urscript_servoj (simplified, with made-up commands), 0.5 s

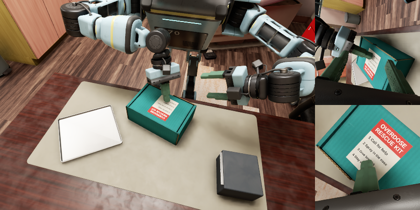R joints 135 24 -92 109 -103 73 54, 537 -2 101, 37 25 -89, 57 -82 0, 0. L joints 120 45 -72 86 -39 81 -159, 529 130 189, -32 -81 -49, 18 46 -87, 70. Torso joints 254. Base. Camera 983 32 626, -61 -9 -79, -19 98 3
right: servoj([2.3527, 0.4132, -1.5996, 1.8968, -1.8041, 1.2686, 0.9356])
right: rq_move(255)
left: servoj([2.0974, 0.7810, -1.2541, 1.4927, -0.6755, 1.4211, -2.7834])
left: rq_move(94)
set_torso([0.254])
set_base([0.000, 0.000, 0.0000])

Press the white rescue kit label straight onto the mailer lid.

right: servoj([2.4024, 0.4564, -1.5699, 1.9416, -1.7545, 1.3209, 0.9950])
right: rq_move(148)
left: servoj([2.0900, 0.7803, -1.2567, 1.4919, -0.6777, 1.4184, -2.7887])
set_torso([0.258])
